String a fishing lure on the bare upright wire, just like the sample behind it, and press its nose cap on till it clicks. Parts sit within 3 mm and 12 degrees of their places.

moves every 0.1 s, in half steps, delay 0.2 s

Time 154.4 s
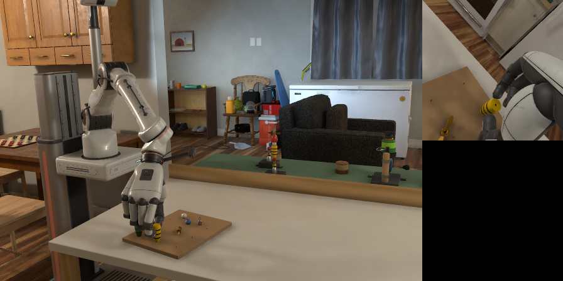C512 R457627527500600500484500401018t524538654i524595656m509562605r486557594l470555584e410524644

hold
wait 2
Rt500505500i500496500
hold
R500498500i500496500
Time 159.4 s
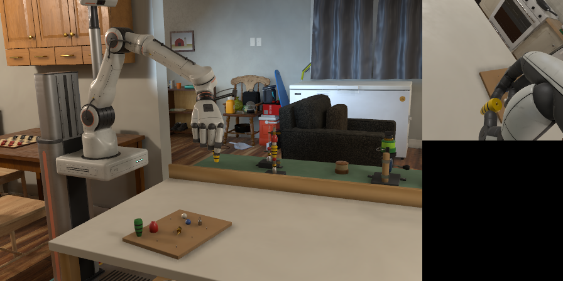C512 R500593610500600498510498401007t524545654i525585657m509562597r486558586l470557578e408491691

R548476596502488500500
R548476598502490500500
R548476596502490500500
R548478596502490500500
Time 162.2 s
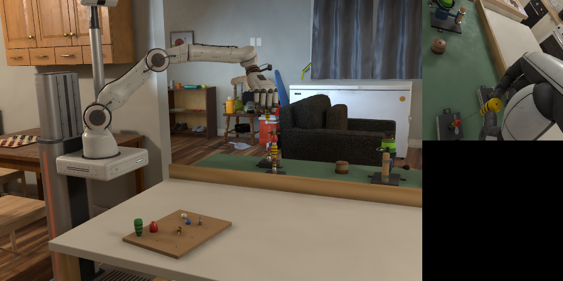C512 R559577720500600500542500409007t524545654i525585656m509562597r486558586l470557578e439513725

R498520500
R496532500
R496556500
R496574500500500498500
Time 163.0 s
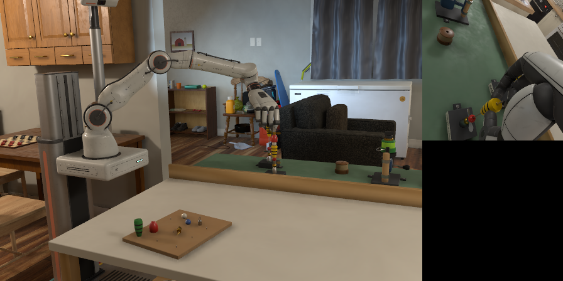C512 R561597720503600501542500409007t524545654i525585656m509562597r486558586l470557578e441515726

R494534498512500474500
R496522498508500482500
R496508500506500490500
hold
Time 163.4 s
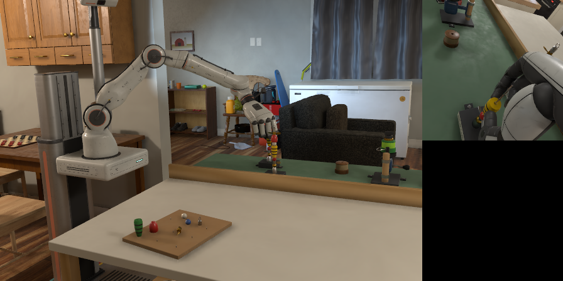C512 R561607721520598509542500409007t525545654i525585656m509562597r486558586l470557578e436509724

hold
hold
hold
R498498498
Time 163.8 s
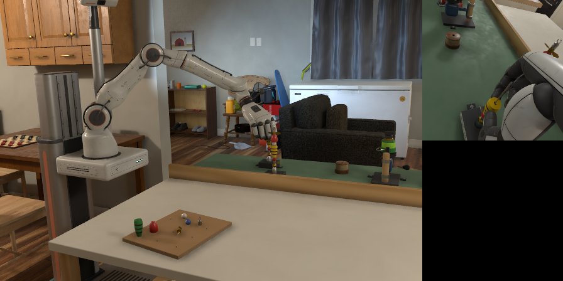C512 R561608721523597511542500409007t525545654i525585656m509562597r486558586l470557578e434507723

R496498496
hold
hold
hold
R496496498t500501500i500499500
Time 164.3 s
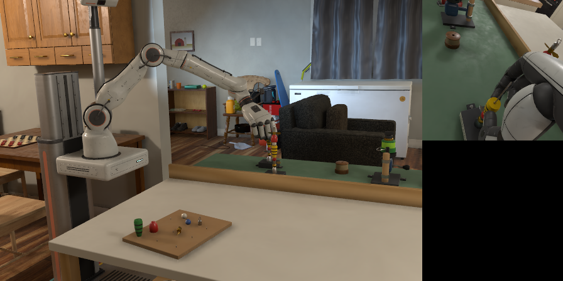C512 R561608720523597511542500409007t525545654i525585656m509562597r486558586l470557578e434507723

R494496496t499500500i500499500
Rt500499500i500501500
R494496498t500498500i500502500
Rt501498500i500503500
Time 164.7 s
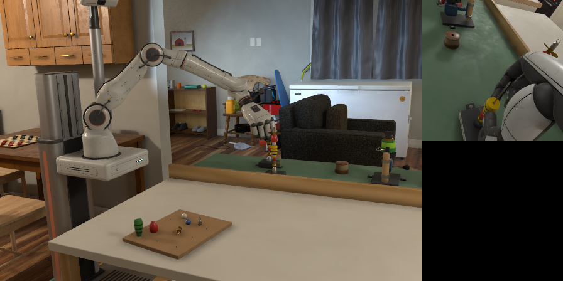C512 R561608720523597511542500409008t525544655i525585657m509562597r486558586l470557578e434507723

R492494496t500497500i499503500
R478492486t499495500i499507500m500500503r500500503l500500502
R458486472t499497500m500500506r500498504
R440484450500504500500m500500506r500498504l500499502
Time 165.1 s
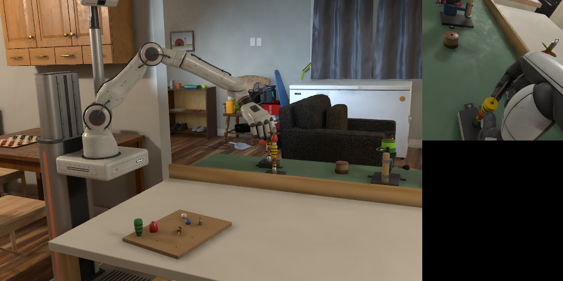C512 R560607719523597511542500409012t525541655i525589657m509562597r486558586l470557578e433506722

R428486430498508502500m500500505r500500503l500500502
R426492418498512504500r500500503l500500502
R430494412498514506500l500500502
R434498408498516506500r499500502l500500502
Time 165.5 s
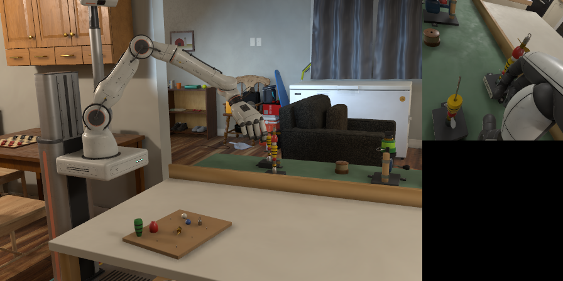C512 R549605710523597510540500408018t524539655i524594657m509562604r486556591l469556581e424499718

R436500406498518506500l501500502
R438502402498520506500
R442504402498520506500l501499501
R442506402498520506500
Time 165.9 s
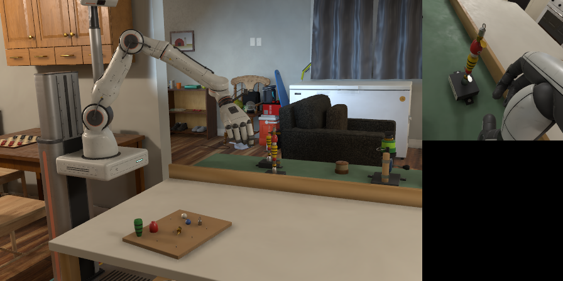C512 R533605688521598506527500404018t524539655i524594657m509562605r486557594l470556584e416493713

R444506402498522506500
R446508402496522508500
R446508400496522508500
R448510400498522506500
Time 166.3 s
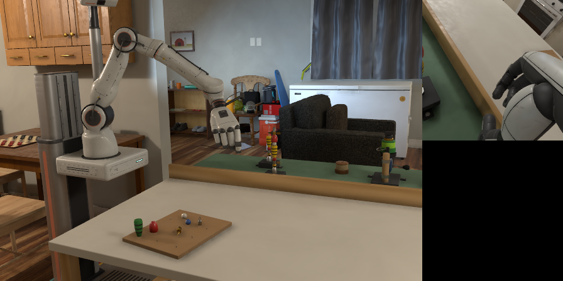C512 R520606667518598503513501401018t524539655i524594657m509562605r486557594l470555584e412491707

R450510400498522506500
R450512400498522508500
R450512400498522508500
R450512400498522506500
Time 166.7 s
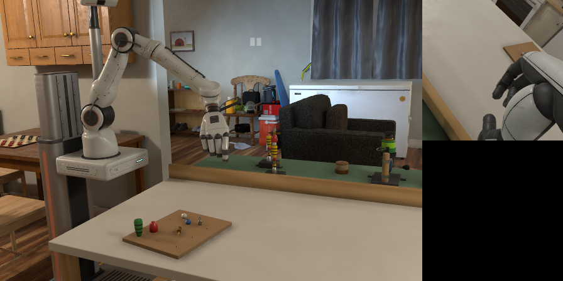C512 R509609645513599500497501400018t524539655i524594657m509562605r486557594l470555584e412491701

R450514398498522506500
R452514400500522506500
R452516400500522506500
R454516400498520506500
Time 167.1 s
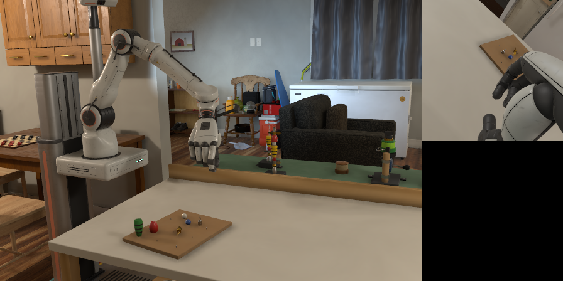C512 R498612624508600499481501402018t524539655i524594657m509562605r486557594l470555584e414493694

R454518398498520506500
R454520400500520506500
R452522400500518504500
R454524400498516504500
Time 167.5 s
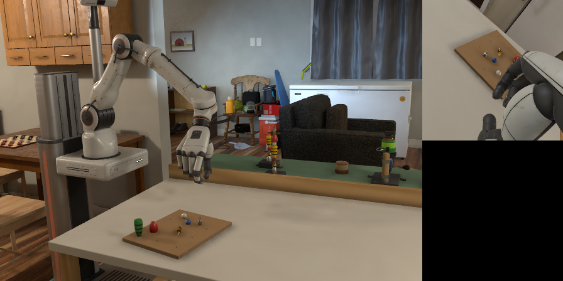C512 R488616602504600499466501406018t524539655i524594657m509562605r486557594l470555584e417498684

R456524402498516504500
R456528406500514504500
R460530414500510502500
R468526434498506500500
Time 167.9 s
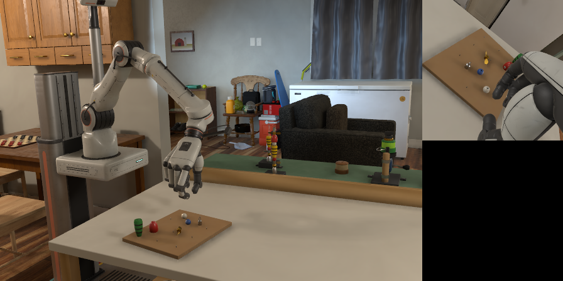C512 R478622581501600501455501411018t524539655i524594657m509562605r486557594l470555584e419505672

R478518456
R490508480496500500500
hold
hold
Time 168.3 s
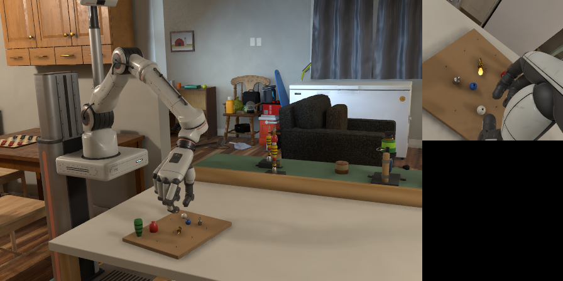C512 R471627568500600501452501413018t524539655i524594657m509562605r486557594l470555584e420511663

hold
hold
hold
R500498504
hold
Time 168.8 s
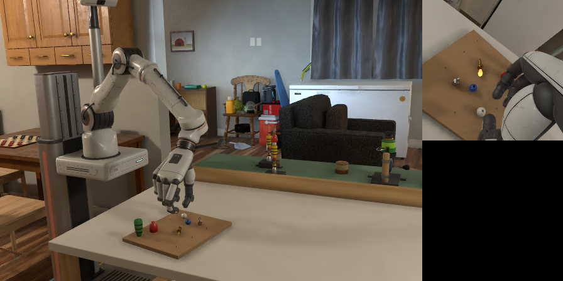C512 R471627568500600500452500413018t524539655i524594657m509562605r486557594l470555584e420512663

hold
hold
R504510502t500501500i500499500
R510520502t500503499i500497499m500500498r500501497l500500498
R508526502t500502500i500498500m499500501r500501500l500500501
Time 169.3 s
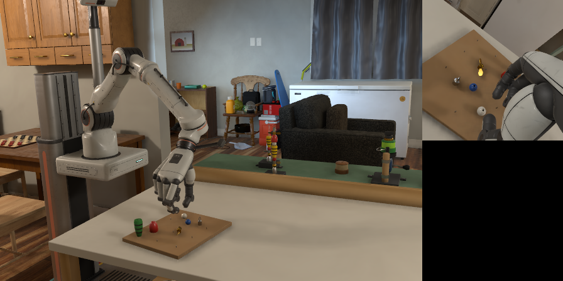C512 R471627568500600500452500412018t524539655i524594657m509562605r486557594l470555584e420512663

R504522500i500499500m499500500l500500501
R500518500t500502499i500498499m500500497r500500498l501501498
R500510500t500499500i500499500m500501501r500500501l501500500
R498502502t500501499i500497499m500500499r500500499l501500499
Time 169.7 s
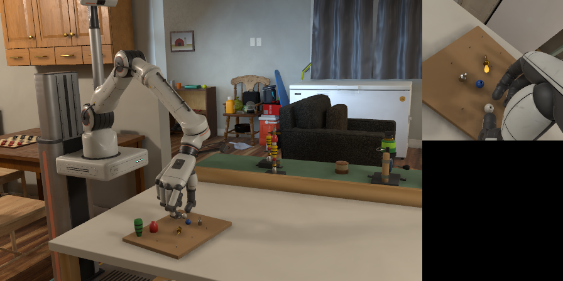C512 R473632568500600500451500413015t524541654i524593657m509561605r486557593l469555584e422515662

R498500502t500500501i500500501m500500503r500500502l500500502
Rt500501500i500498500m500500501r500500499l500500501
Rt500501501i500500501r500500501
Rt500502500i500498500
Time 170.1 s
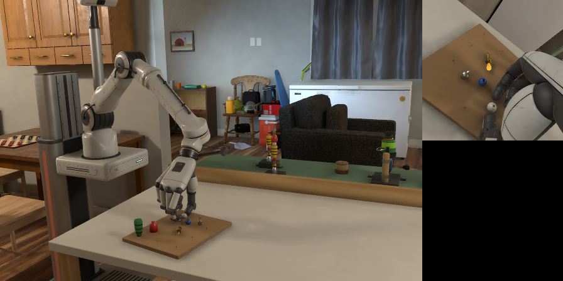C512 R473634568500600500452500412013t524542654i525591656m509561604r486557593l470556584e422515661

Rt500504500i501495500
Rt500504500
Rt500504500i501495500
Ri500495500
Rt500502500i500495500
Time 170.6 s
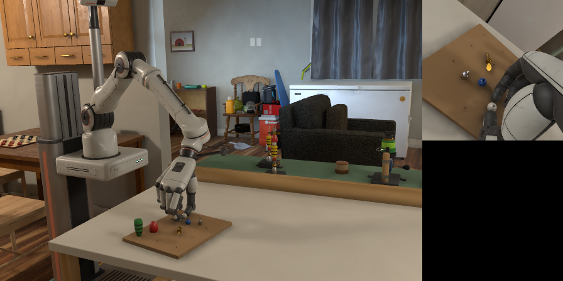C512 R473634568500600500452500413007t524546655i525587657m509561605r486557594l470555585e422515661

Rt500503500i500495500
Rt500503500i501495500
R500498502t500500499i500499499
Rt500501498i500497498m500500497r500500497l501501497
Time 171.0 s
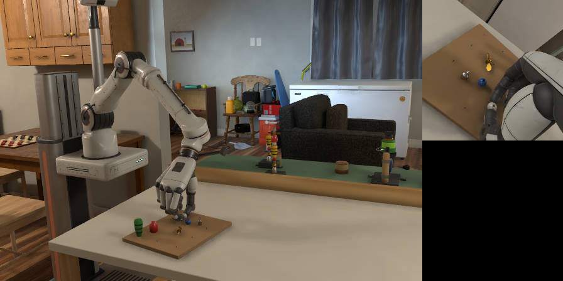C512 R473634568500600500452500413002t524548655i525583657m509561605r486557594l470555585e422515661

Ri500498498m500500495r500500496
Rt500504499i500497499r500500496l501501496
Rm500500495r500500496l500500496
Rm500500496r500500496l500500497
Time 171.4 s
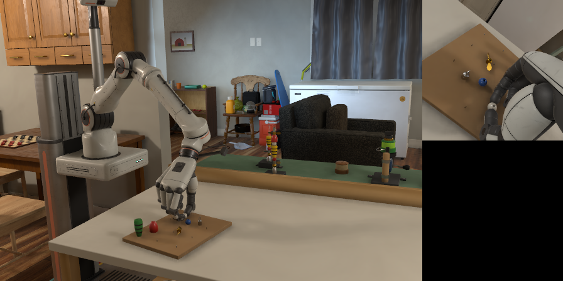C512 R473634568500600500452500413002t524548654i526581656m509562601r486557591l470556582e423516662

Rm500500496r500501496l500501497
Rm500501497r500501497l500501497
hold
R498496502r500502498
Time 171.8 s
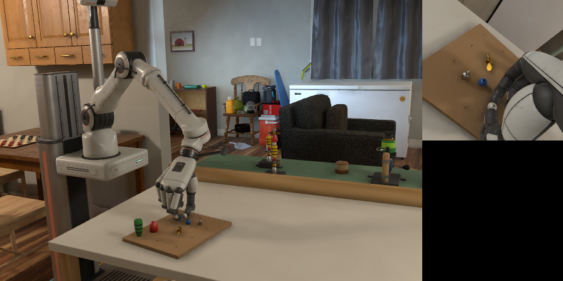C512 R473634568500600500452500412001t524549654i526582657m509562597r486557587l469557578e423515662

R498494502
R498490500
R498484500
R498478500
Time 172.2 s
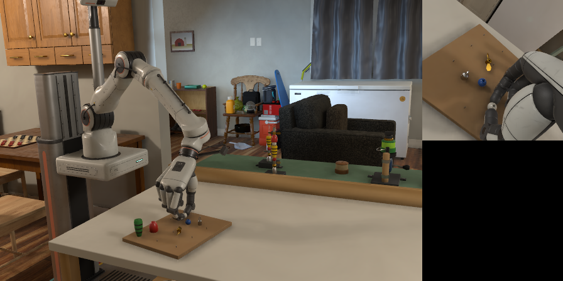C512 R473633568500600500452500412002t524549654i526582657m509563595r486559584l469557576e422515662

R498478502
R500486502
R500494502
hold
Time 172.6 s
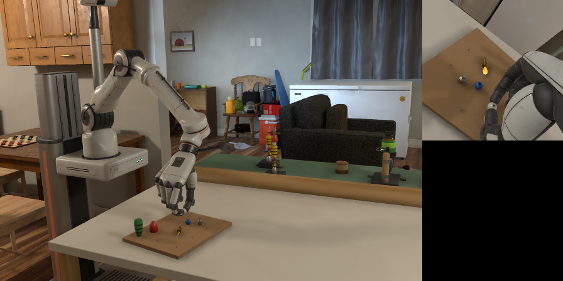C512 R473630568500600500452500413002t524549654i526582657m509563595r486560584l469557576e421514663

hold
R506486516
R516472534
R530458558500494500500
R538454572500490502500
